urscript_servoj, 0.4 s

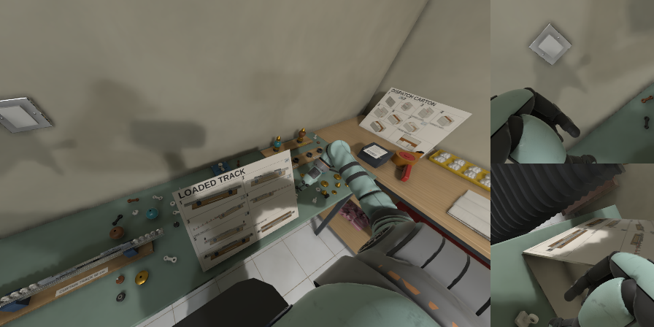R joints 5 51 17 78 134 -128 -69, 344 -486 84, 20 6 -98, -16 99 3, 13, tips 13 21 104, 13 58 105, 5 36 62. L joints 84 91 -49 125 115 -104 96, 433 278 426, 0 0 -100, -99 -12 0, 14, tips 13 -21 104, 13 -58 105, 6 -37 62. Torso joints 294. Base. Head -30 41. Camera 104 -43 646, 61 -38 -70, -50 -87 4
servoj([0.0890, 0.8934, 0.2880, 1.3594, 2.3422, -2.2376, -1.2013]) # right
rq_move(213) # right
set_thumb([0.013, 0.021, 0.104]) # right
set_index([0.013, 0.058, 0.105]) # right
set_middle([0.005, 0.036, 0.062]) # right
servoj([1.4597, 1.5804, -0.8527, 2.1789, 2.0120, -1.8144, 1.6739]) # left
rq_move(211) # left
set_thumb([0.013, -0.021, 0.104]) # left
set_index([0.013, -0.058, 0.105]) # left
set_middle([0.006, -0.037, 0.062]) # left
set_torso([0.294])
set_base([0.000, 0.000, 0.0000])
set_head([-0.5207, 0.7118])

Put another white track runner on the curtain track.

servoj([0.0975, 0.8522, 0.2888, 1.3226, 2.2711, -2.2223, -1.2514]) # right
set_thumb([0.013, 0.020, 0.105]) # right
set_index([0.013, 0.057, 0.105]) # right
set_middle([0.005, 0.037, 0.062]) # right
servoj([1.4605, 1.5805, -0.8526, 2.1788, 2.0129, -1.8153, 1.6741]) # left
rq_move(212) # left
set_index([0.013, -0.057, 0.105]) # left
set_base([0.000, 0.000, 0.0002])
set_head([-0.5195, 0.7119])
